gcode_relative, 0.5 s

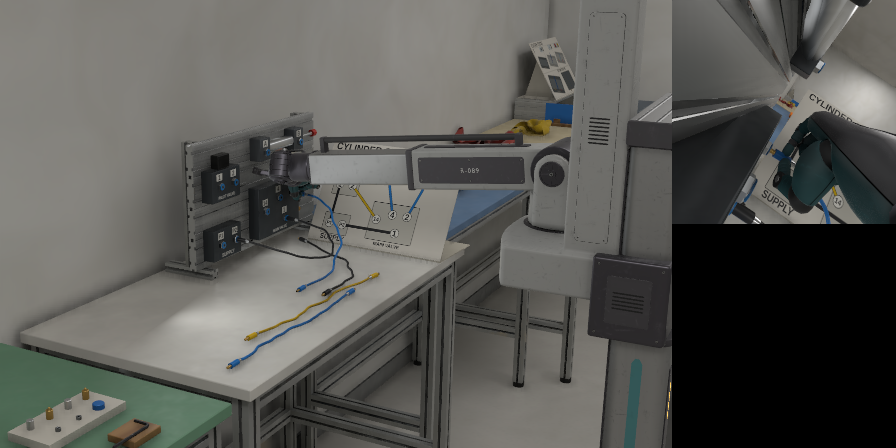R 825 -211 142, 16 -45 -88, 1 -89 46, 0, tips 16 39 103, 19 58 105, 7 33 70, -8 29 63, -17 31 56. Base. Camera -485 2124 809, 44 -86 -27, -89 -46 0

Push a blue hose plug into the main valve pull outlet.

G91 G1 X5.7 Y0.5 Z-0.1
M100 (thumb) 1.1 3.8 -3.8
M100 (index) 1.1 -4.5 -5.4
